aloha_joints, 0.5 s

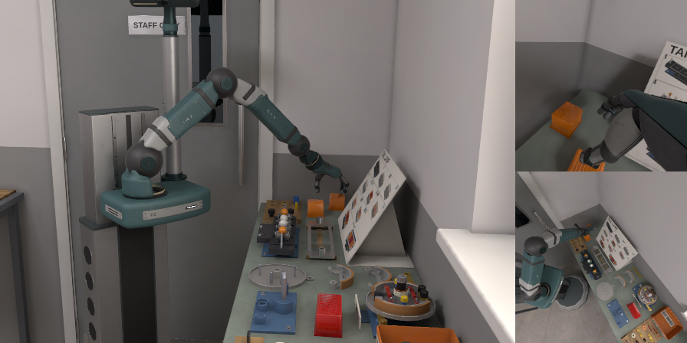R joints -75 42 93 2 36, 203 669 77, -29 29 -91, 68 73 2, 70, tips 15 4 124, 24 89 125, 6 89 125. Torso joints 644. Base. Camera 1625 -812 627, -76 61 -23, 62 78 1
[-1.314, 0.726, 1.615, 0.032, 0.632, 0.73, 0.015, 0.004, 0.124, 0.024, 0.089, 0.125, 0.006, 0.089, 0.125, 0.644, 0.000, 0.000, 0.000]

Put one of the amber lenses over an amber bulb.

[-1.385, 0.917, 1.317, 0.102, 0.759, 0.73, 0.015, 0.004, 0.124, 0.024, 0.089, 0.126, 0.007, 0.090, 0.125, 0.645, 0.000, 0.000, 0.000]
